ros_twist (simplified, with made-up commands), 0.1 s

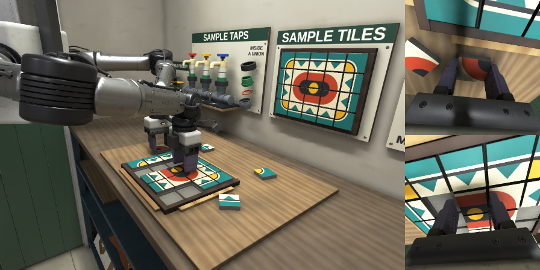R 531 -186 48, 0 0 -100, 56 -83 0, 54. L 437 -17 38, 0 -1 -100, -83 -55 0, 47. Base. Camera 556 -833 352, 4 95 -32, 100 -3 2

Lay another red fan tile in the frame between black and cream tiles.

right_twist: {linear: {x: 0.072, y: -0.005, z: 0.057}, angular: {x: 0.01, y: -0.08, z: -0.09}}
right_gripper: {position: 0.060}
left_twist: {linear: {x: 0.018, y: -0.038, z: 0.089}, angular: {x: 0.00, y: 0.00, z: 0.00}}
left_gripper: {position: 0.038}
cmd_vel: {linear: {x: 0.000, y: 0.000}, angular: {z: 0.00}}
